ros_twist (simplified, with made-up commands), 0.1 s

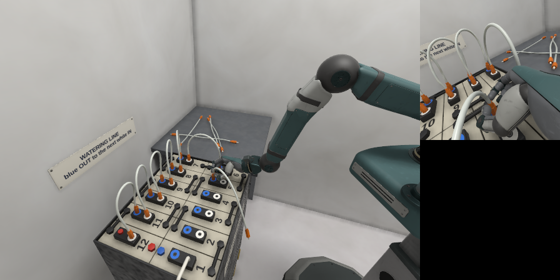R 294 623 914, -26 83 -49, 95 30 0, 7, tips 18 28 106, 18 57 109, 7 44 74. Base. Camera -321 678 1479, 84 -7 -54, -8 -100 -1

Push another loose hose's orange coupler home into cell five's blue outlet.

twist: {linear: {x: 0.000, y: 0.000, z: 0.000}, angular: {x: 0.00, y: 0.00, z: 0.00}}
gripper: {position: 0.000}
thumb: {thumb_x: 0.011, thumb_y: 0.092, thumb_z: -0.059}
index: {index_x: 0.017, index_y: -0.080, index_z: -0.069}
middle: {middle_x: 0.000, middle_y: 0.000, middle_z: -0.010}
cmd_vel: {linear: {x: 0.000, y: 0.000}, angular: {z: 0.00}}
